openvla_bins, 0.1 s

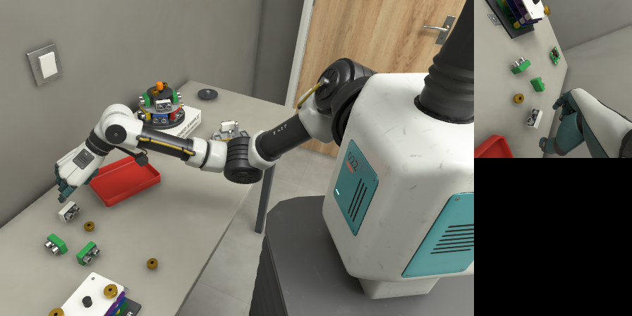R -411 81 871, -49 52 70, -45 54 -71, 41, tips 15 9 124, 15 85 125, 6 44 74, -10 41 66, -21 39 59. Base. Camera 737, 7 -78 -63

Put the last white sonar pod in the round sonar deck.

121 134 131 129 122 125 110 128 128 128 128 128 128 128 128 128 128 128 128 128 128 128 128 128 128
